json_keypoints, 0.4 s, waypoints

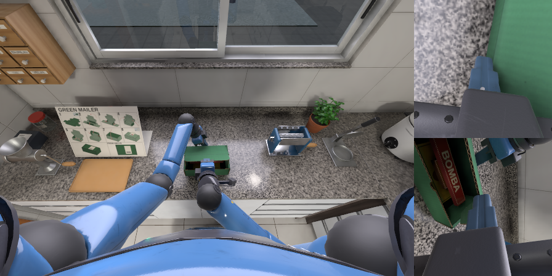R 407 -4 226, 81 2 -59, 59 1 81, 0. L 587 4 76, 1 -37 -93, -100 -2 0, 0. Base. Head -1 56. Camera 101 -1 850, 57 -1 -82, -1 -100 0
{"right": {"points": [310.0, -6.8, 296.6, 401.0, -4.4, 217.7, 412.8, -4.1, 233.9]}, "left": {"points": [585.6, 48.2, 187.4, 576.6, 3.4, 75.9, 596.6, 3.8, 76.0]}, "base": [0.0, 0.0, 0.000], "head": [-0.014, 0.969]}

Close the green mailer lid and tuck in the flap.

{"right": {"points": [302.6, -8.0, 274.3, 392.6, -5.4, 194.2, 404.6, -5.2, 210.3]}, "left": {"points": [586.4, 48.1, 187.0, 577.0, 3.3, 75.7, 597.0, 3.6, 75.6]}, "base": [-0.1, -0.1, 0.000]}
